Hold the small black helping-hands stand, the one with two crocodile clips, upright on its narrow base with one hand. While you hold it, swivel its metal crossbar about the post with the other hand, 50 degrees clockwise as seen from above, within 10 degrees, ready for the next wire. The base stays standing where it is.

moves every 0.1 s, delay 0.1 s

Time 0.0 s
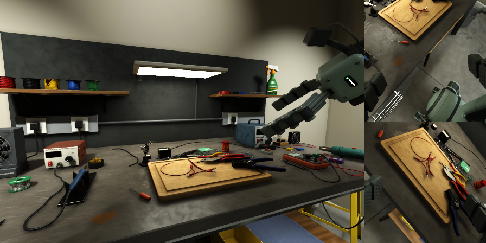C507 R549509337450558565556464575116e632538281 L451480292547568556588472461116e374504232

hold
R500497500e500497500 L500497500
R500491500e500491500 L500491500e500491500
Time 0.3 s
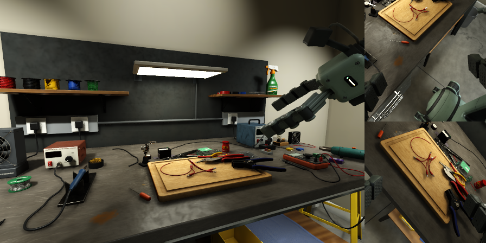C507 R549509337450558565556464575116e632539281 L451480292547568556588472461116e374504232

R500483500e499484501 L500483500e500483500
R500477500e497480507 L500477500e501478501
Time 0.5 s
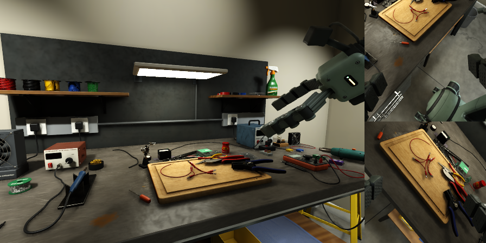C507 R549509337450557565556464575116e632538281 L451479292547568556588472461116e374504232

R500474500e495480511 L500475500e502476501
R500477500e496481508 L500477500e501478501
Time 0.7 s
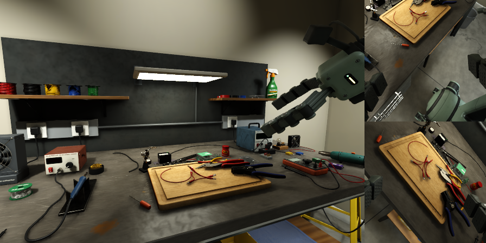C507 R549508337450557565555464575116e632540283 L451478292547568556588472461116e375505232

R500479500e499480503 L500479500e500479501
R499480500e501478497 L500480500e499479500
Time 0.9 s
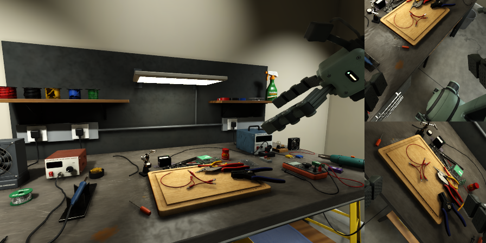C507 R549507337450558564556464575116e631540285 L451478292547568556588472461116e375504233

R500484500e507475484 L500484500e498482498
R500492500e507484485 L500492500e498490498
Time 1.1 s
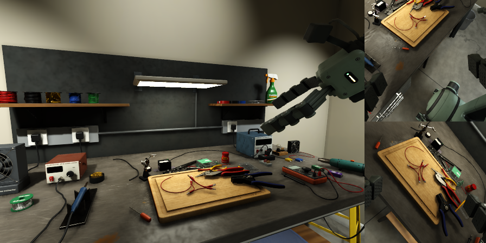C507 R549508337450558565555464575116e631540285 L451479292547568556588472461116e375505233

hold
hold
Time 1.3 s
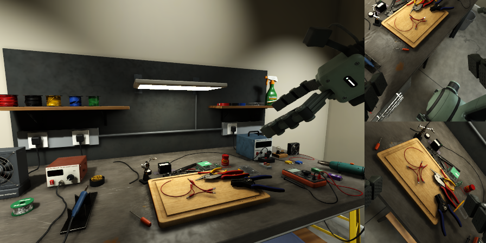C507 R549509337450557565556464575116e632538281 L451480292547568556588472461116e374504232

hold
hold
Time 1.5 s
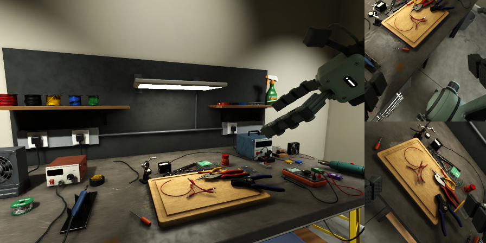C507 R549509337450558564556464575116e632538281 L451480292547568556588472461116e374504232

R494502508497503502460 L498507511501501500460
R486505518494505504460 L496516524503501500460
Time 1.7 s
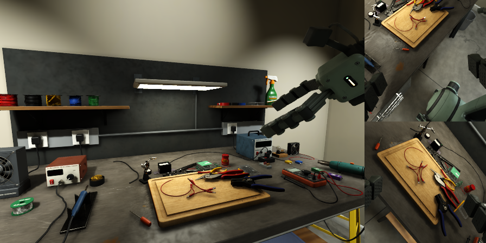C507 R549509337450558565556465575116e632538281 L451480293547568556587472460116e374504232

R478508527491507506460 L494524537504502500460
R475509530489509508500 L494527542505503500500
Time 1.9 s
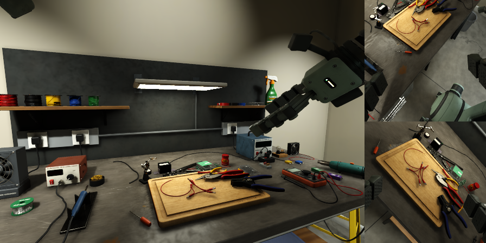C507 R545510342451560563561471574116e629540289 L450484299548566558587473459112e373507233

R473510532489510508460 L493528544506502500460
R473510533489510508460 L493529544506502500460
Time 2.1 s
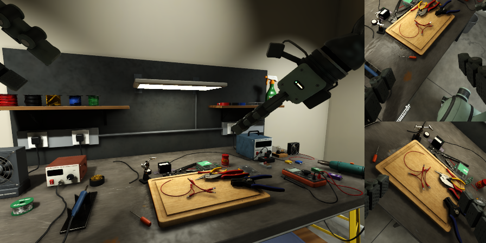C507 R539512349451562561567482572097e622541299 L448490309549564559586475456089e372511236

R474510532489510508460 L493530544506502500460
R474510532489510509460 L494530545506502500460e498517509
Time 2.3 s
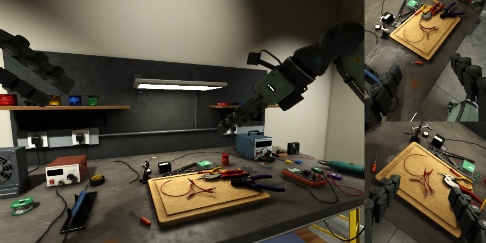C507 R533515356452565559573493567076e616542307 L447497319550562561585477453076e371516238

R473510532489510509460 L494529545505502500460
R474510532489510508460 L494529544505502500467
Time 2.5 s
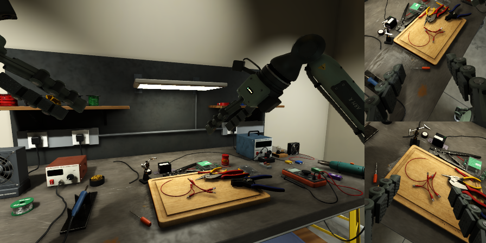C507 R529517361452567557577501563076e610542312 L446502326551560562585479451066e371520240

R474510532489510508460 L494531544506502501500
R473510532489510509460 L494531544506502500500
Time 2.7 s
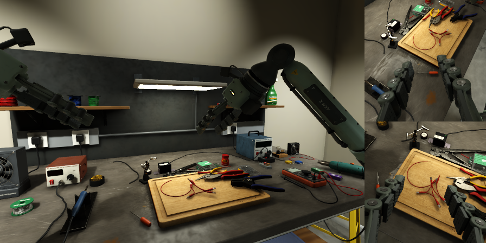C507 R521519370453570554582513555058e603542317 L444510338552557563583481448033e371524243

R474511532489510509470 L494530543506502500500
R474511532489510508500 L494531544506502500500
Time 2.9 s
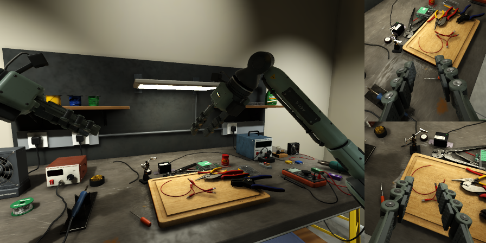C507 R517521375452571552585521549038e597542322 L443516346553556564583483446033e372529247

R474511532489510508500 L495531544506502500500
R473511532489510509500 L496531543506502500500
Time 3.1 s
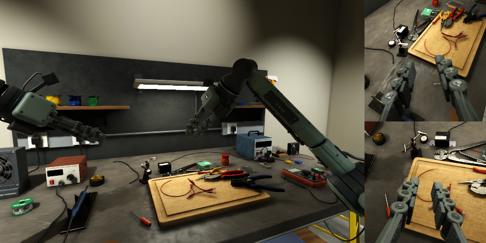C507 R511524382452573549586530540022e590542325 L442522355554553565582486444033e373533251

R473511532489510509500 L496532543506502501500
R474512531489511509500 L496533543506502501500
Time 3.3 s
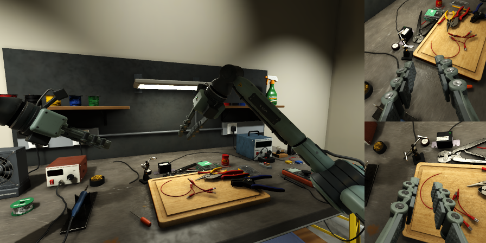C507 R503527391451574545587541528022e584542328 L441531367556550566580489441033e375537255

R474513531489511509500 L497533542506502500500
R474513532489510509500 L497534541506502500500
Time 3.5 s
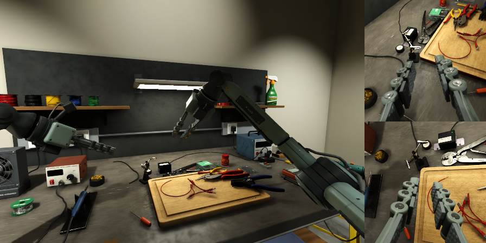C507 R497530397450575542586548517022e577542330 L440539376557547567579492439033e378542260

R473513531489510509500 L498535541506502500500
R474514530490510508500 L500535539506502500500
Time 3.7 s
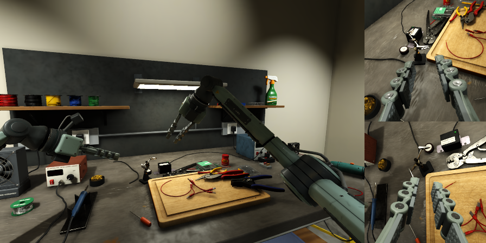C507 R491533404448576539584554506022e570541332 L439546385558545568577494437033e381547265

R477514526491509507500 L502533533505501500500
R481513521492508507500 L503530526504501500500
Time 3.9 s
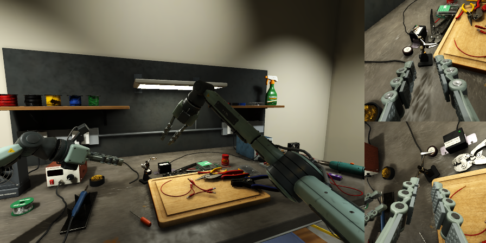C507 R485536410447576536581559495022e562540333 L439554393560542568576497435033e386552270

R486511515494506506500 L503522517503501500500
R491509510497504504500 L503516511503500501500
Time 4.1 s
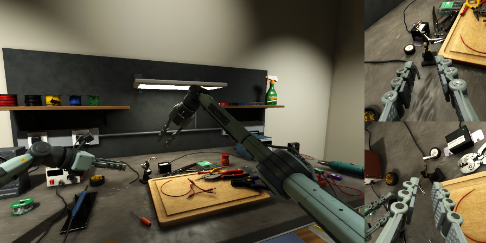C507 R481539414445576534578562487022e556538334 L440561398561540569575498434033e390556273

R496505505499503502500 L502508505
L501502501
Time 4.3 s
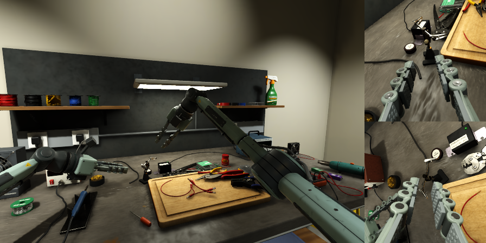C507 R479541416444576534576563484022e553538334 L441564400561539569575500434033e393558275

hold
L500500500
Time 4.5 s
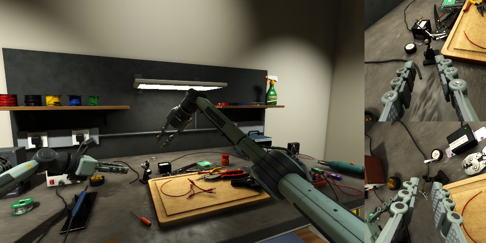C507 R479541416444575535576563484022e553539334 L441564400560539570575501434033e393558275

L501501501
R497505502 L507505506500501500500
R494510504 L513510512
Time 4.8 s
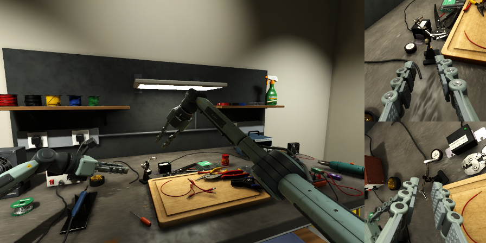C507 R479541416444575535576563484022e553539334 L441564400560539570576501434033e393558275

R490517506 L518515519499501499500
R488519506500499500500 L522517522499501500500
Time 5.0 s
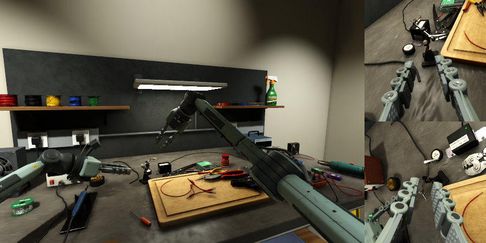C507 R478542417444575535576563484022e552540334 L443565402561539569575501434033e396559278

R487520506 L524517524500502500500
R488519507 L523516524
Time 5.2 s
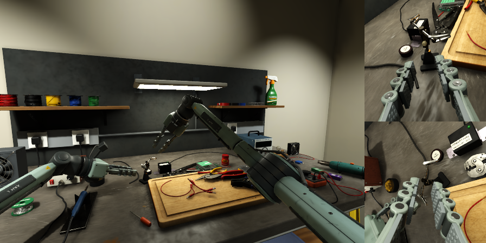C507 R475547418444576534576563484022e550541334 L448570408562539568574499433033e402559282

R489517506 L520514521500501500500
R492513505 L516510516
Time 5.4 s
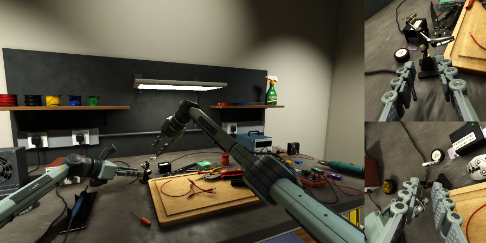C507 R473550419444576534576563484022e548542334 L452573412563539567573499432033e411559287

R494509504 L511506512
R495506503 L507505509
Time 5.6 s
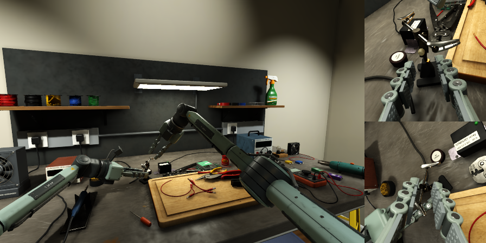C507 R471555421444576534576563484022e546543334 L457576416564539566572499431033e418558291

L504503505
hold
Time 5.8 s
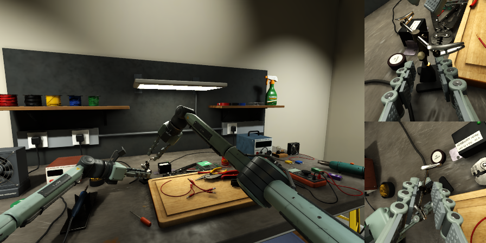C507 R469556422444575534576563484022e545543334 L459577419564539566572499431033e422556293

hold
hold
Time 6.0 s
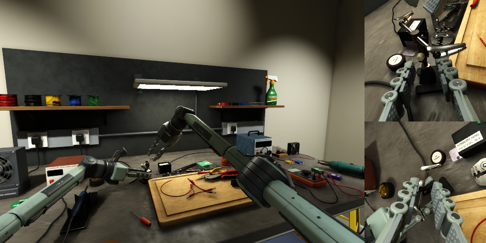C507 R469556422444575534576563484022e545543334 L460577419564539566572499431033e423556293

R497504502 L500500500500500500467
R494508504
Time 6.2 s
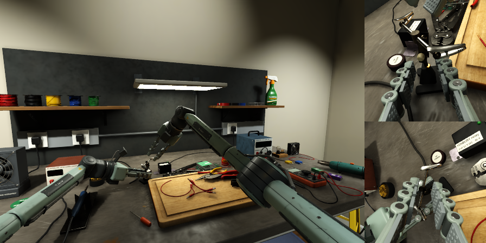C507 R469556422444575534576563484022e545543334 L460577419564539566572499431033e423556293

R491511505
R490512506500499500500
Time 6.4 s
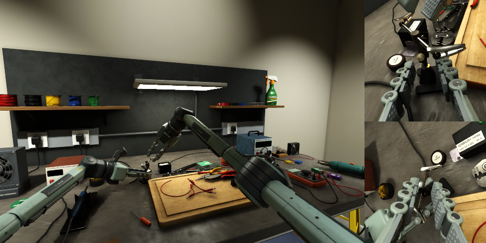C507 R468558423444576534576563484022e543543334 L460577419564539566572499431033e423556293

R492511505
R494507503
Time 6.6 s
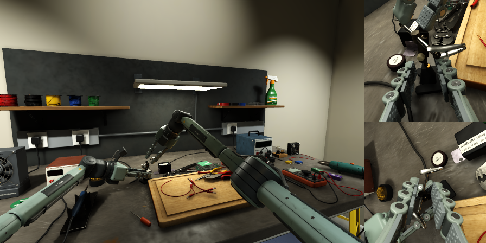C507 R466561424444576534576563485022e540542333 L460577419564539566572499431026e423556293

R497503502
R499501501
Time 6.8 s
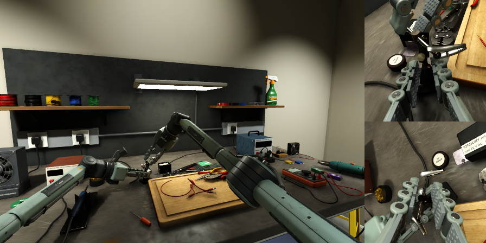C507 R465563425444576534576563485022e538542333 L460577419564539567572499431019e423556293

hold
hold
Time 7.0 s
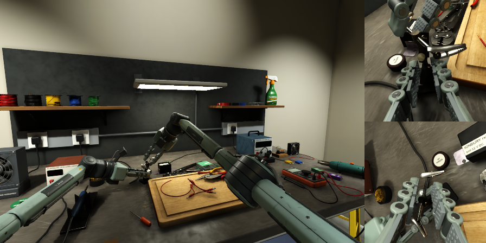C507 R464563425444576534576563485022e538542333 L460577419564539567572499431019e423556293

R500500500500500500478
hold
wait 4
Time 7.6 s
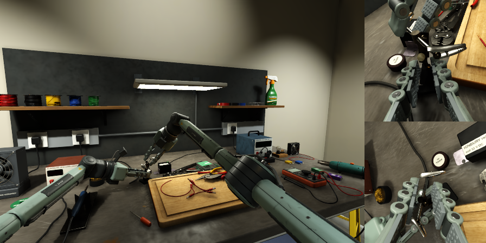C507 R464563425444576534576563485022e538542333 L460577419564539567572499431019e423556293

hold
hold
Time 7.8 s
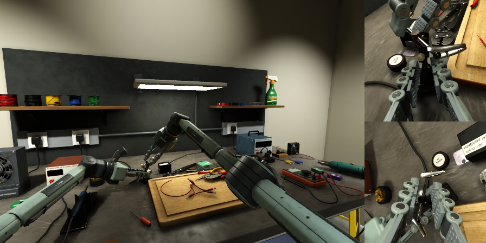C507 R464563425444576534576563485016e538542333 L460577419564539567572499431019e423556293

hold
hold
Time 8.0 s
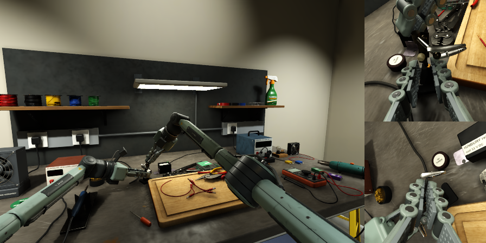C507 R464563425444575534576563485004e538542333 L460577419564539566572499431019e423556293

hold
hold
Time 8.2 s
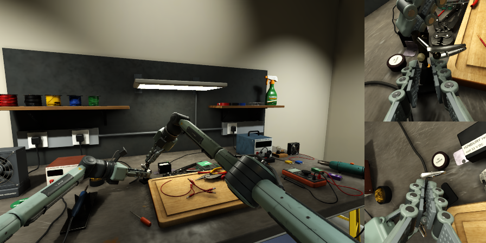C507 R464563425444576534576563485004e538542333 L460577419564539566572499431019e423556293

R500500500500503500500
R501500499500507500500
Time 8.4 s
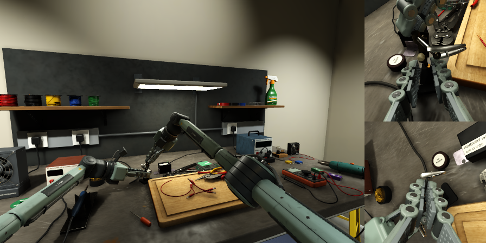C507 R464563425444576534576563485003e538542333 L460577419564539566572499431019e423556293

R502500499500511501500
R502500499500515501500
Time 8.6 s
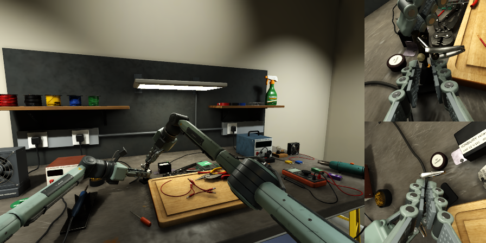C507 R465563425446576538575563479003e540543333 L460577419564539566572499431019e423556293

R503500499500518500500
R503500498499519500500e503508500
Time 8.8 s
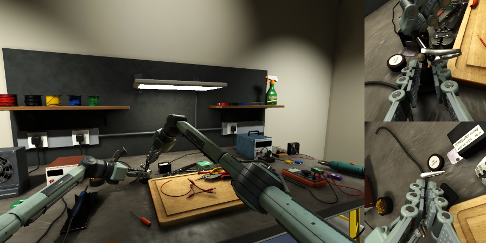C507 R465563424451575544571564470003e543546333 L459577419564539566572499431019e423556293

R503500498499519500500
R502500498500518500500
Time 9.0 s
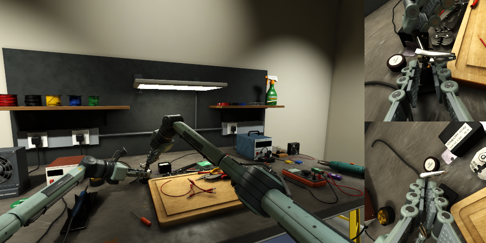C507 R466563424458575551566563460003e544548333 L460577419564539566572500431018e423556293

R502500498500518500500
R502500498500519500500
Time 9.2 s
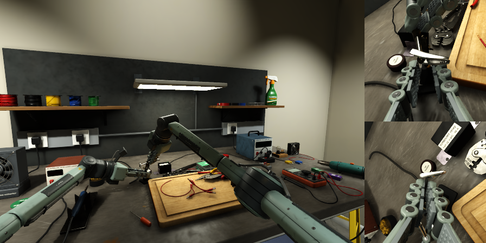C507 R466563423466575556560564451003e544549333 L460577419564539566572499431018e423556293

R502500498500519500500
R502500498499519500500
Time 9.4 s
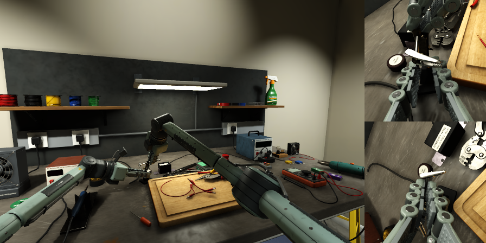C507 R467563423474575561552564443003e542548333 L460577419564539566572499431018e423556293

R501500498499517500500
R501500498500513500500
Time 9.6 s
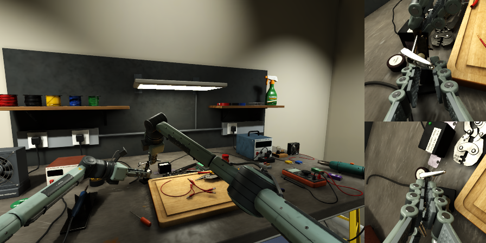C507 R467563422481576563546563438003e539547333 L460577419564539567572499431018e423556293

R501500499500508501500
R501500500500504501500
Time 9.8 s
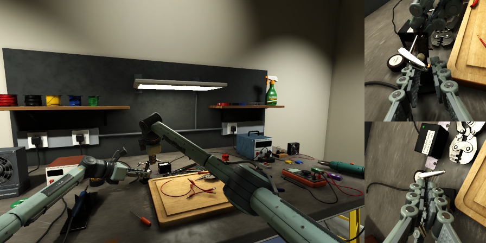C507 R467563422489576565538563433003e537547333 L460577419564539566572500431018e423556293

R500500500
hold
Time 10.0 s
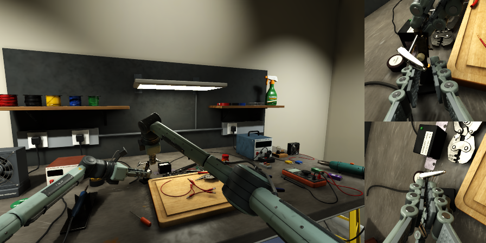C507 R467563422490576565537563432003e536546332 L460577419564539566572500431018e423556293

hold
R500500500500500500520 L499501500500500500519
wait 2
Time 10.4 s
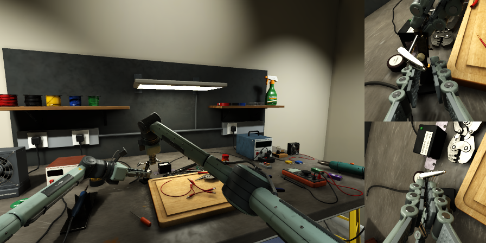C507 R467563422490576565537563432003e536546332 L460577419564539567572500431018e423556293

hold
hold
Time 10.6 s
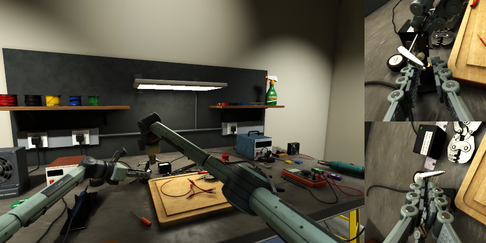C507 R467563422490576565537563432003e536546332 L459577419564539567572500431021e423556293

hold
L501499500
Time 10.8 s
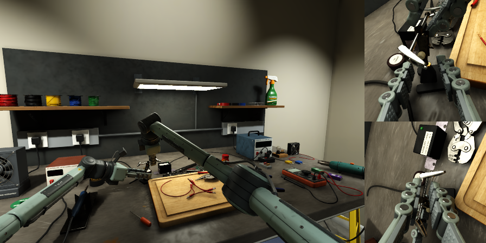C507 R467563422490576565537563432020e536546332 L459578419564539567572500431037e423556293

hold
R500497497
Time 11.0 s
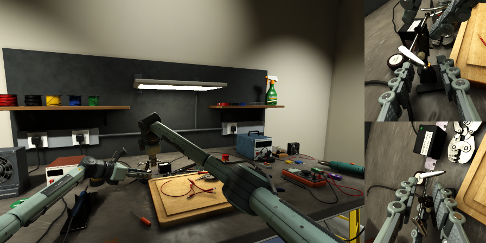C507 R467563422490576565537563432026e536546332 L459577419564539566572500431037e423556293

R501491492
R502481484 L496498496
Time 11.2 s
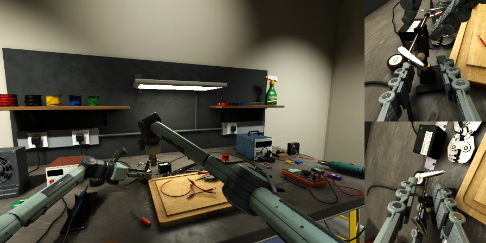C507 R467563422490576565537563432026e537546332 L460577419564539567572500431037e423556293

R504472477 L490494490
R504467472 L482488482
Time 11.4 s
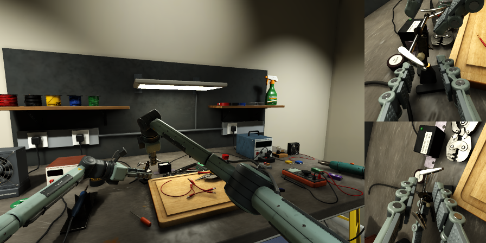C507 R468560419490576565537563432026e538546333 L459577419564539566572500431037e421557292

R504466471 L475482473
R504470474 L471476469
